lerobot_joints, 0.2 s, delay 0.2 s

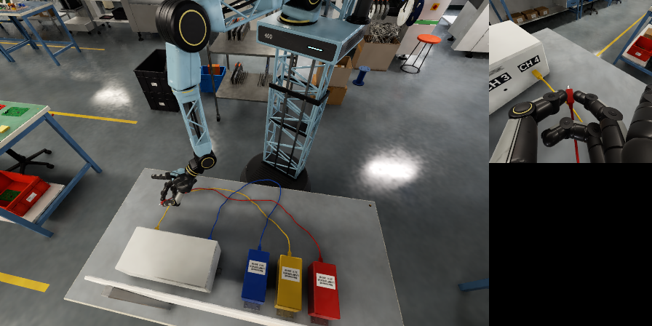R joints 11 87 7 91 16 -54 81, 828 -129 897, 75 -29 -59, -36 -93 1, 9, tips 0 -18 174, 30 127 155, 0 15 178, -30 -25 119. Torso joints 897. Base. Camera 947 441 1712, -48 -40 -78, -62 78 -2
{"j1.pos": 11.1, "j2.pos": 87.5, "j3.pos": 6.9, "j4.pos": 90.7, "j5.pos": 15.6, "j6.pos": -53.6, "j7.pos": 80.7, "grip.pos": 6, "thumb_x.pos": 0.0, "thumb_y.pos": -17.8, "thumb_z.pos": 173.6, "index_x.pos": 30.3, "index_y.pos": 126.9, "index_z.pos": 155.0, "middle_x.pos": 0.0, "middle_y.pos": 14.7, "middle_z.pos": 177.8, "ring_x.pos": -30.3, "ring_y.pos": -25.4, "ring_z.pos": 118.7, "t1.pos": 896.8, "forward.pos": 0.0, "left.pos": 0.0, "turn_left.pos": 0.0}

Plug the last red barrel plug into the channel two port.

{"j1.pos": 11.9, "j2.pos": 87.4, "j3.pos": 5.4, "j4.pos": 93.7, "j5.pos": -5.3, "j6.pos": -54.8, "j7.pos": 83.1, "grip.pos": 0, "thumb_x.pos": 0.0, "thumb_y.pos": -11.4, "thumb_z.pos": 171.2, "index_x.pos": 30.3, "index_y.pos": 127.5, "index_z.pos": 154.3, "middle_x.pos": 0.0, "middle_y.pos": 6.9, "middle_z.pos": 174.9, "ring_x.pos": -30.3, "ring_y.pos": -25.0, "ring_z.pos": 118.5, "t1.pos": 902.5, "forward.pos": -0.1, "left.pos": 0.0, "turn_left.pos": 0.0}
